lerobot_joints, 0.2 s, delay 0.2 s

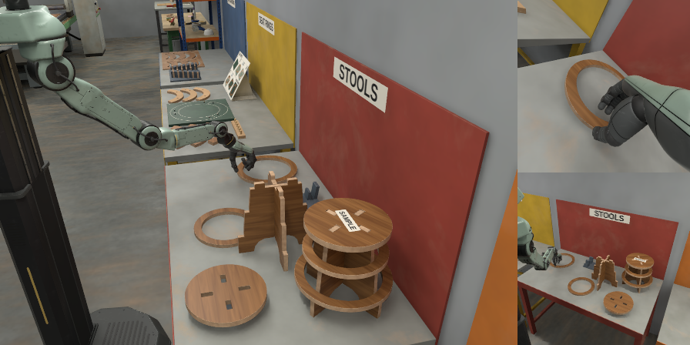R joints -36 37 48 -8 -49 16, 671 435 53, -2 2 -100, 91 40 -1, 39, tips 20 27 148, 31 85 150, 8 85 150, -13 48 80. Torso joints 788. Base. Camera 636 -1380 976, 6 88 -46, 100 -7 -2
{"j1.pos": -36.3, "j2.pos": 37.0, "j3.pos": 47.7, "j4.pos": -7.9, "j5.pos": -48.9, "j6.pos": 16.3, "grip.pos": 34, "thumb_x.pos": 19.5, "thumb_y.pos": 27.2, "thumb_z.pos": 148.3, "index_x.pos": 31.0, "index_y.pos": 84.9, "index_z.pos": 149.7, "middle_x.pos": 8.4, "middle_y.pos": 85.3, "middle_z.pos": 149.8, "ring_x.pos": -13.3, "ring_y.pos": 48.5, "ring_z.pos": 80.0, "t1.pos": 788.5, "forward.pos": 0.0, "left.pos": 0.0, "turn_left.pos": 0.0}

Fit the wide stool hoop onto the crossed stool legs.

{"j1.pos": -36.0, "j2.pos": 38.1, "j3.pos": 42.6, "j4.pos": -7.4, "j5.pos": -44.6, "j6.pos": 15.9, "grip.pos": 34, "thumb_x.pos": 19.7, "thumb_y.pos": 27.0, "thumb_z.pos": 148.3, "index_x.pos": 31.0, "index_y.pos": 85.0, "index_z.pos": 149.6, "middle_x.pos": 8.4, "middle_y.pos": 85.4, "middle_z.pos": 149.7, "ring_x.pos": -13.3, "ring_y.pos": 48.7, "ring_z.pos": 80.3, "t1.pos": 788.5, "forward.pos": 0.1, "left.pos": 0.0, "turn_left.pos": 0.0}
